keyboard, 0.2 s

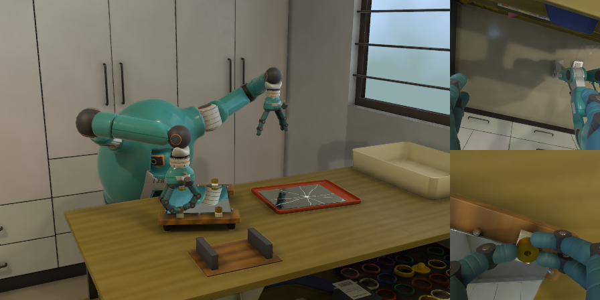R -137 576 1440, 0 100 -1, -90 -1 -43, 15, tips 0 -16 128, 12 14 130, -12 18 130. L 204 469 2119, 0 100 1, -79 0 -61, 126, tips 0 75 145, 12 -74 147, -12 -74 147. Base. Camera 640, 0 26 97, 100 0 0

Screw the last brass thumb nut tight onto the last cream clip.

R> e24 l1 x15
